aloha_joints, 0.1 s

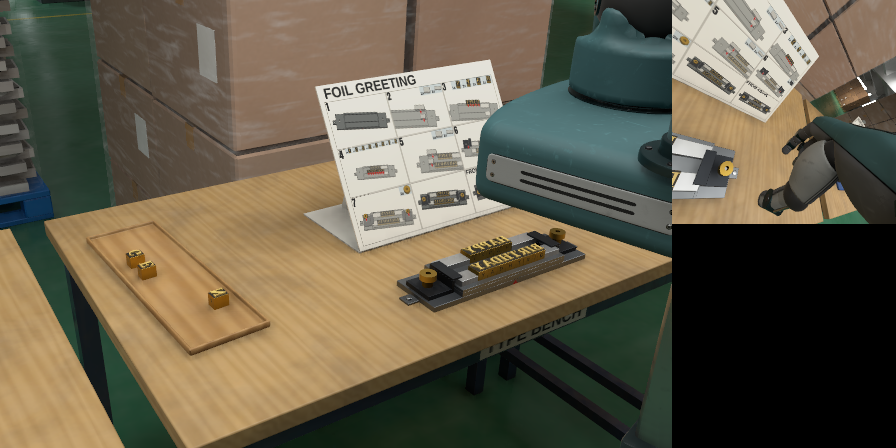R joints 62 39 142 -40 -19, 246 -346 1025, -15 -14 -98, 68 -73 0, 40, tips 15 9 125, 15 84 125, 7 44 74. Torso joints 864. Base. Camera -217 787 1450, 60 -67 -43, -74 -67 1
[1.086, 0.688, 2.471, -0.693, -0.337, 0.42, 0.015, 0.009, 0.125, 0.015, 0.084, 0.125, 0.007, 0.044, 0.074, 0.864, 0.000, 0.000, 0.000]

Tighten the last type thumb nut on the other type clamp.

done
